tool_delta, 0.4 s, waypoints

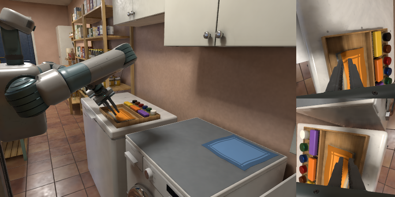R -211 426 1190, 46 85 26, -73 53 -43, 15. L -317 428 1374, 46 85 27, 73 -53 43, 15. Base. Camera 505, 0 27 96, 100 0 0

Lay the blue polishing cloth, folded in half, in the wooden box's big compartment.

R525459479492500499509 L477538476507500500507 B500500500
